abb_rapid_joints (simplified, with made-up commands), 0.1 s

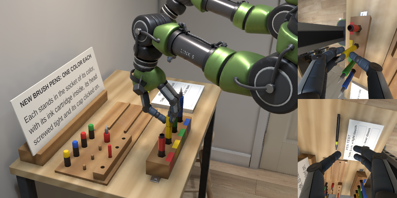R joints 19 2 99 23 -68 144, 525 -333 139, 0 1 -100, -97 -25 0, 30, tips 0 -24 145, 12 23 147, -12 23 146. L joints -28 5 93 -5 -88 -156, 402 27 117, -48 4 -88, 87 -6 -48, 10, tips 0 13 145, 12 -15 147, -12 -14 146. Torso joints 822. Base. Camera 193 777 585, 29 -83 -47, -94 -33 1
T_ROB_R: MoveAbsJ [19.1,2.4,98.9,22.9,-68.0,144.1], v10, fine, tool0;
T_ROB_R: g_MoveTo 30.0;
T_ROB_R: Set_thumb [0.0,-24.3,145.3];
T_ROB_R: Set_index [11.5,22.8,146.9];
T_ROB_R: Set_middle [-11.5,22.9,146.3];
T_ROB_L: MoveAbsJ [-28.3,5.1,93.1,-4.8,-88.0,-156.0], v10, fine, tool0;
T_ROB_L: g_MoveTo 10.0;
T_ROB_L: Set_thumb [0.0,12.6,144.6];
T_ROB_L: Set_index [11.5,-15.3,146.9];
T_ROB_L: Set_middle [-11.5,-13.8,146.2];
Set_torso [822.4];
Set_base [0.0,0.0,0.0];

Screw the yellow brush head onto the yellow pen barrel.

T_ROB_R: g_MoveTo 30.3;
T_ROB_R: Set_index [11.5,23.4,146.8];
T_ROB_R: Set_middle [-11.5,23.0,146.2];
T_ROB_L: MoveAbsJ [-29.2,5.4,92.7,-3.5,-87.5,-163.1], v60, fine, tool0;
T_ROB_L: g_MoveTo 18.2;
T_ROB_L: Set_thumb [0.0,19.2,145.1];
T_ROB_L: Set_index [11.5,-18.3,146.3];
T_ROB_L: Set_middle [-11.5,-18.3,146.2];
Set_base [0.1,0.1,0.0];
